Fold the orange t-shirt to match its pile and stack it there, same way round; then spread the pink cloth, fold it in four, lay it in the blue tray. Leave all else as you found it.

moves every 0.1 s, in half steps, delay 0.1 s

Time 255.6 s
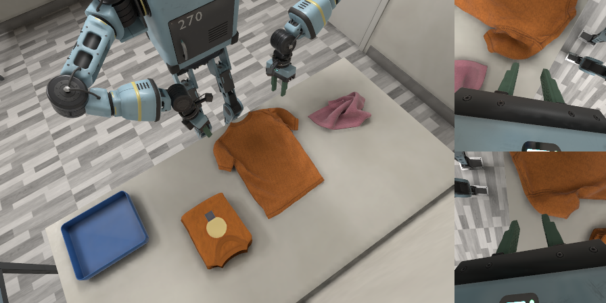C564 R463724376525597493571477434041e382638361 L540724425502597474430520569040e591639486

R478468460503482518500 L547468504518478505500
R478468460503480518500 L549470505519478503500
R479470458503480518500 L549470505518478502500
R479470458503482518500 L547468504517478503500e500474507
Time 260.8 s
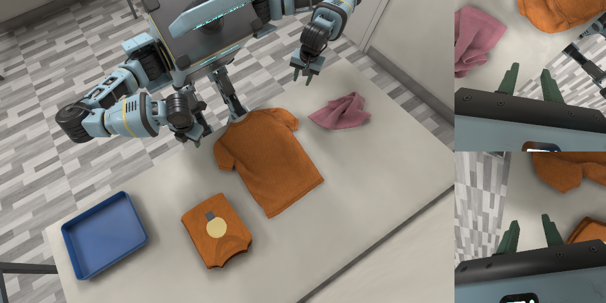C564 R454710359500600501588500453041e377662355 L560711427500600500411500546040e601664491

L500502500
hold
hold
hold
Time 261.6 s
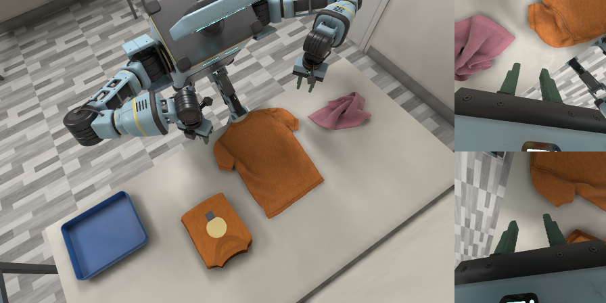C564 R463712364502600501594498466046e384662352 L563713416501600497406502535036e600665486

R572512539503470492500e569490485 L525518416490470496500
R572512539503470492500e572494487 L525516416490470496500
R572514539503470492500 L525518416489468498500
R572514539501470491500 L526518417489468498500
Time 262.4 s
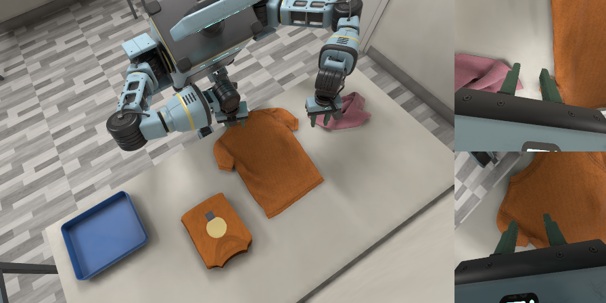C564 R496718381511599507599488512046e417662347 L573720381508599486401507488036e594667463

R568516543499470494500e575510509 L511518434489476498500
R566518542499470494500e576510515 L507522440491482499500
R564520541498470496500e575508519 L504522446491486499500
R564520541496470495500 L501520446491486499500
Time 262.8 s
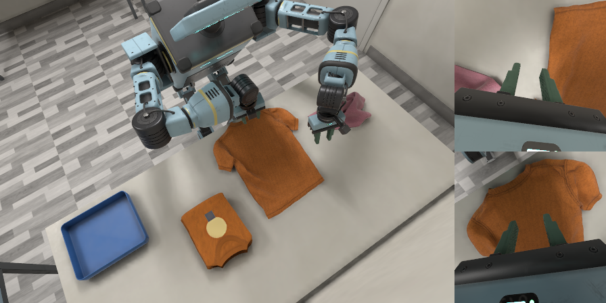C564 R511722391512599509593485534046e434664350 L576725367512597481404506472036e589669452

R565520543496468495500 L499522450493486500500
R564520545498468496500 L498522451493486500500
R564520545498470496500 L497524453491486499500
R565520543496470495500 L497522453491486499500
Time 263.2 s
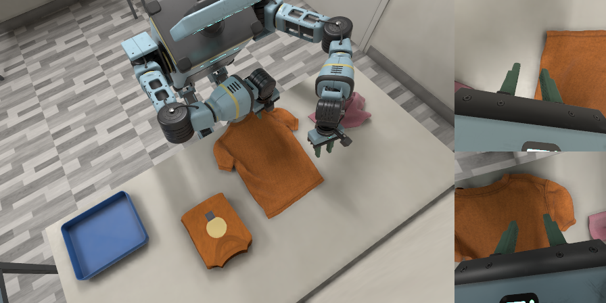C564 R525727400512599509581485556046e451667355 L575730355514596477408504461036e584672444

R563520542495470497500 L497522453492486502500
R563522542495470497500 L495522452492486502500
R563522542496468495500 L497522453491484499500
R559518542498470496500e551510547 L496520457494486498500
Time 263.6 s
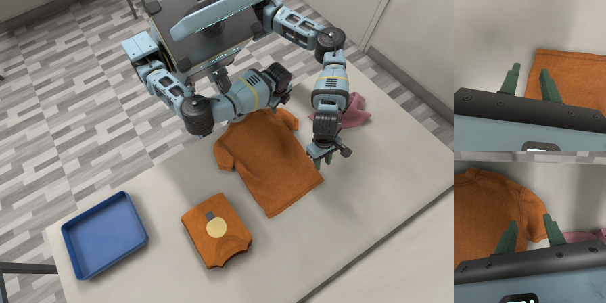C564 R540731410512599508566486574046e466671364 L574735345516595473413501451036e578677436

R536510525499484497500e531506529 L497512475496492500500
R512504507e509504508
hold
L501494498
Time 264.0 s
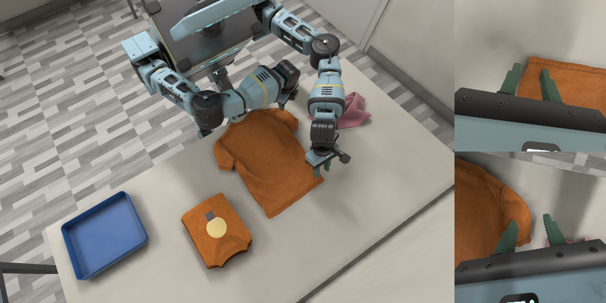C564 R546733414512599508557486581046e473674371 L574737340518594472416500446036e574679432

R500502500 L500502500
R500514500 L503512499
R500526500 L504520498
R501532498 L504524498
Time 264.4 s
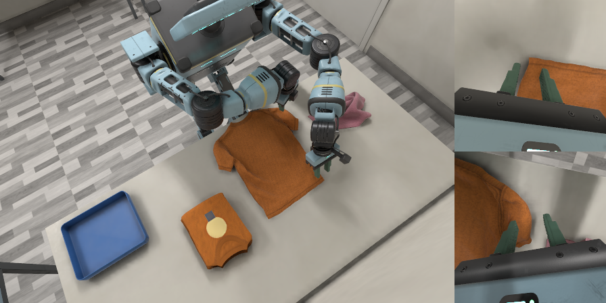C564 R546735414513599508557486581046e473674371 L575738340518594471416500446036e574680432

R501532498 L503524499
R500532500 L504524500
R501532498 L506524499
R501532498 L504524498e497506498
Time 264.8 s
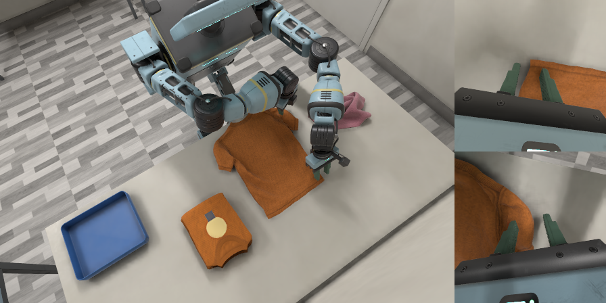C564 R546742414513599508557486581046e473678371 L576744340518594472416500446036e573683432

R501528498 L503522499
R500516500 L503512499
hold
hold
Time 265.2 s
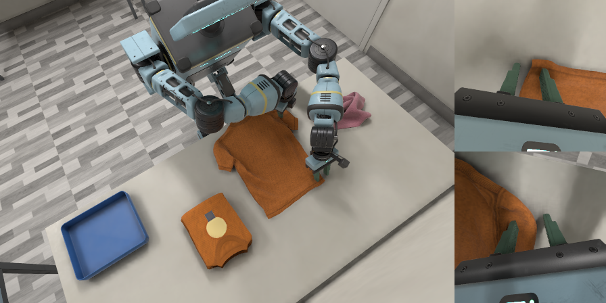C564 R546746413513599508557486581046e474681371 L576746340518594471416500447036e573684431

hold
R498508496500500500496 L498510499501500498496
R495510492 L495510497
R493510489503500499496 L493510496503500499496
R491512487 L493510496502500501496
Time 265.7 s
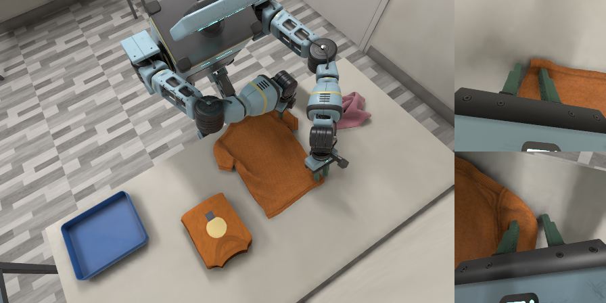C564 R546747413513599508557486581038e473681371 L575746339518594471416500446031e573684431

R491512487500500500496 L492510495
R491514487 L493508496503500499496
R493514489500500500496 L493508496
R492514486 L493508496500500500496
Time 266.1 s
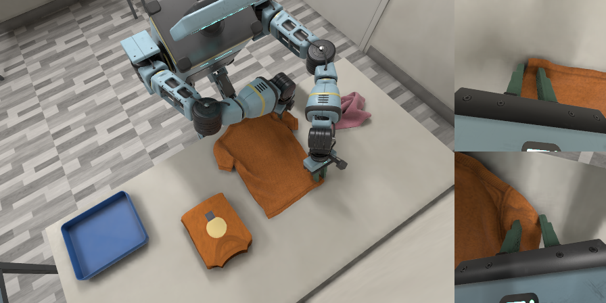C564 R544747411513599508557486581029e472681369 L574746338518594471416500446023e571684430

R496514491502500501496 L495508497500500500500
L498508499502500501496
R499514497500500500496
R499514497500500500500 L500508500501500498496
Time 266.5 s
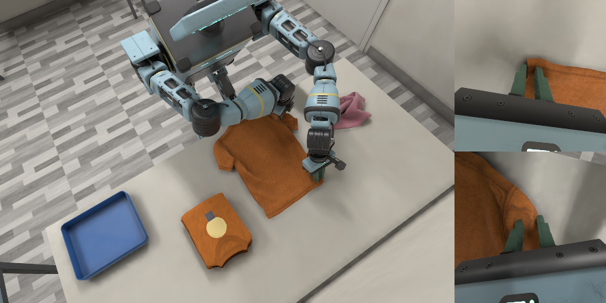C564 R544747409513599508557486581020e471681368 L573746338518594471416500446015e571684429

R500512500502500501496
L503508499502500501497
R500512500501500498496
L502508501500500500497
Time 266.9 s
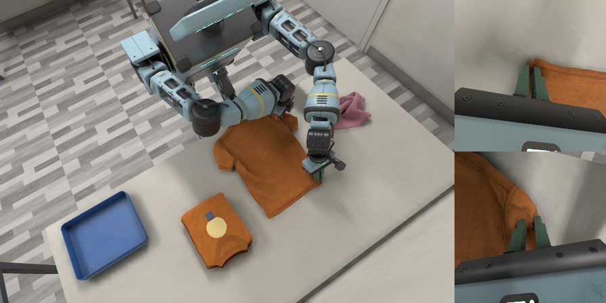C564 R544747409512599508557486581012e471681368 L573746337518594471416500446007e570684429

R500512500502500501497
R500512500502500501500
R500510500500500500497
hold
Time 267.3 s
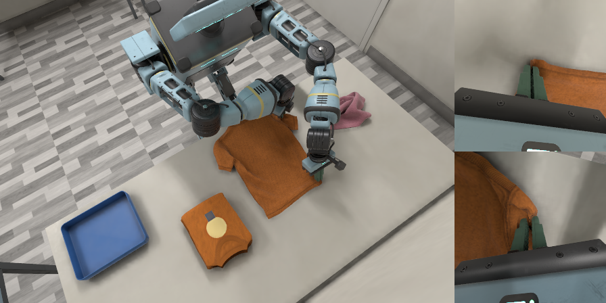C564 R544747409513599508557486581004e471681368 L573746338518594471415500447002e571684429

hold
hold
R500510500502500501497
hold
R498502499502504501500 L500504500
